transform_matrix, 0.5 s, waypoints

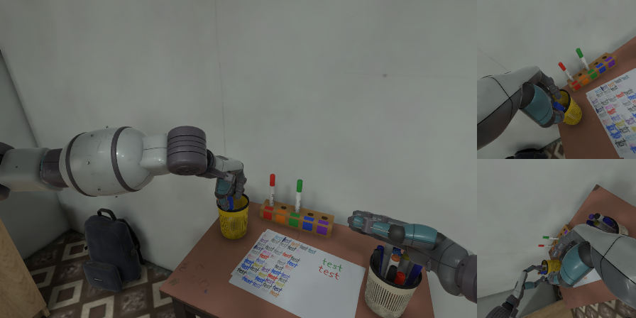R 640 -245 248, -12 99 0, 81 10 -58, 40, tips 22 28 153, 34 88 154, 9 88 154. L 640 95 160, 12 8 -99, -97 -19 -14, 30, tips 22 -33 153, 34 -83 154, 9 -83 154. Base. Camera 182 -328 595, 68 58 -45, 64 -77 -2
right matrix: 0.573 0.811 -0.115 0.640 0.063 0.096 0.993 -0.245 0.817 -0.577 0.004 0.248; gripper: 0.040; thumb: 0.022 0.028 0.153; index: 0.034 0.088 0.154; middle: 0.009 0.088 0.154
left matrix: 0.203 -0.971 0.124 0.640 -0.978 -0.194 0.083 0.095 -0.056 -0.138 -0.989 0.160; gripper: 0.030; thumb: 0.022 -0.033 0.153; index: 0.034 -0.083 0.154; middle: 0.009 -0.083 0.154
base: 0.000 0.000 0.000

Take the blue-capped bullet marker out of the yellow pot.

left matrix: 0.203 -0.971 0.127 0.642 -0.978 -0.194 0.081 0.095 -0.054 -0.141 -0.989 0.146; thumb: 0.022 -0.032 0.153; index: 0.034 -0.084 0.155; middle: 0.009 -0.084 0.154
